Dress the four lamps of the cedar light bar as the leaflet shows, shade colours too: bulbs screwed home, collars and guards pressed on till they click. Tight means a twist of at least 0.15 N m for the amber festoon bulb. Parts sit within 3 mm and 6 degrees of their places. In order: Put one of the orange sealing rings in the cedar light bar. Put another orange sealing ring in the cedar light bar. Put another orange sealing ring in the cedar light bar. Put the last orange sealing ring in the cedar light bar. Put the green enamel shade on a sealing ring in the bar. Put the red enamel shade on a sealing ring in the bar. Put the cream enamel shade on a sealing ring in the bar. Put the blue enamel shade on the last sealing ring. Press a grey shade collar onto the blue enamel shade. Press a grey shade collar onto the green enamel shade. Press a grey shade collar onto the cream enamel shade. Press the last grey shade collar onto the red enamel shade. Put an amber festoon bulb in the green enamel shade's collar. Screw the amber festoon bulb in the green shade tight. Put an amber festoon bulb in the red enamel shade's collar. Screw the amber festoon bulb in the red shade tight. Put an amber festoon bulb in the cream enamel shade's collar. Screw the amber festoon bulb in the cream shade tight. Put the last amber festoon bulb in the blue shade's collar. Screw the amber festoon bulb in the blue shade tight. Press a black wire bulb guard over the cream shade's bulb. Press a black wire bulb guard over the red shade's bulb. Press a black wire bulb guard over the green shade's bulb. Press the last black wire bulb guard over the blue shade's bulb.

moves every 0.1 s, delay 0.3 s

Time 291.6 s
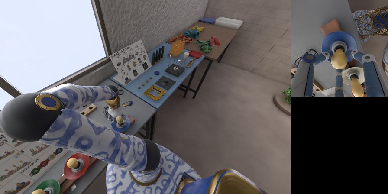C549 R461661346500600500491500400036t500473646i522512646m477512646e448548284

hold
R500497500t500505498i494497497m506496497e497502497
Rt500500501i500500501m500500501e495504495
Rt500499500i501501500m499500500e494505495
Rt500498500i501501500m499501500e493506496
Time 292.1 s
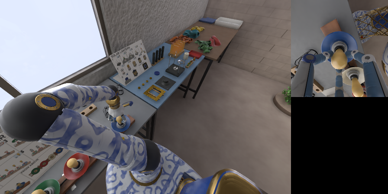C549 R461661346500600500491500400036t500474646i521513645m476512646e447548284

R500500500500488500500t500498499i501501499m499501499
R500501500500467500500t500497500i502501500m498501500
R501500500500453500500t500497500i503501500m497501500
R501499500500448500500m498501500
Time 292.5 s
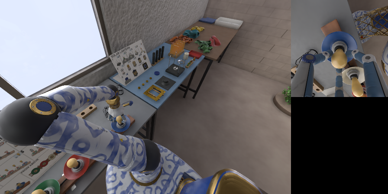C549 R461661346500600500492500400041t500472646i523514646m474513646e445550283

R500499500500447499500t500498500i503501500m499501500
R500500500501447499500m499502500
R500500500500447500500i502501500
R500499500500447500500t500499500
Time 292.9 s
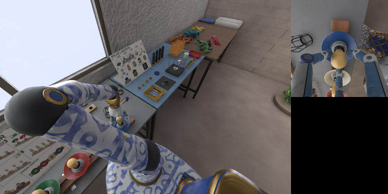C549 R461661346500600500558500418046t500469646i526515646m472514646e455543287

R500499500500448500500
R499500500500448499500
R500500500500447499500
R500500500500447500500
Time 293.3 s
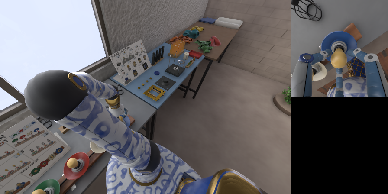C549 R461661346500600500599500484049t500467646i528516646m471516646e464537292

R500499500500448500500
R500499500500448500500
R500500501500447500500
R500500501500447499500
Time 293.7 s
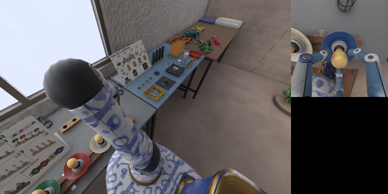C549 R461661346500600500581500558050t500467646i528516646m471516646e471535296

R500499500500447499500
R500499499500448500500
R500500500500448500500
R500500501500447499500
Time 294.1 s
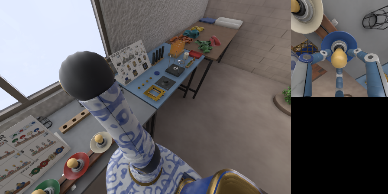C549 R461661346500600500515500599050t500467646i528516646m471516646e476534298

R500500500500447499500
R500500500500448500500
R500500500500448500500
R500500500500447499500
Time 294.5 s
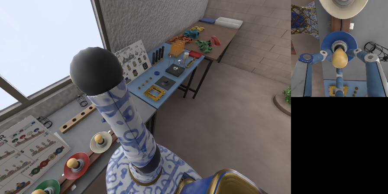C549 R461661346500600500441500581050t500467646i528516646m471516646e480533301

R500499500501447499500
R500499500501447500500
R500500500500447499500
R500500500500448499500
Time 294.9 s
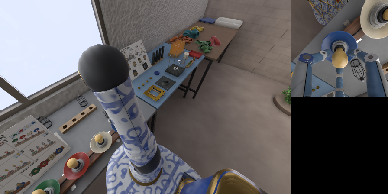C549 R461661346500600500401500515050t500467646i528516646m471516646e483533302

R500500500500448499500
R501500500500447499500
R500500500500447499500
R500500500500447500500
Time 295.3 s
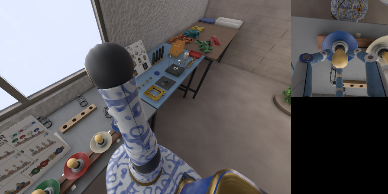C549 R461661346500600500419500441050t500467646i528516646m471516646e486533304

R500500500500459500500
R500500500500480500500
hold
hold
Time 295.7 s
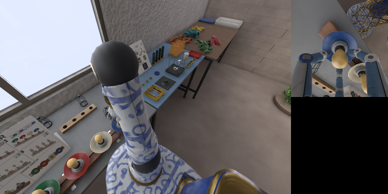C549 R461661346500600500484500401050t500467646i528516646m471516646e488533306

hold
hold
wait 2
R500500500
hold
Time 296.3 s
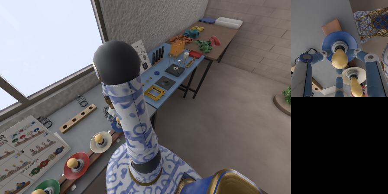C549 R461661346500600500493500400050t500467646i528516646m471516646e488533306

hold
Rt500505500i496498500m504498500
Rt500510500i492495500m509495500
Rt500503499i497498499m504498499
Rt500501500i500500501m501500500
Rt500502499i498499499m503498499
Rt500508498i491495497m509495497
Rt500512496i485492494m515492494
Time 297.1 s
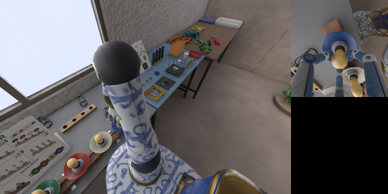C549 R461661346500600500493500400040t500473646i524514646m476514646e488533306

Rt500512496i485492494m515491494
R500500500500512500500e495499496
R500500500500534500500
R500500500500550501500
R500500500500555501500m514492494
R500500500500555501500
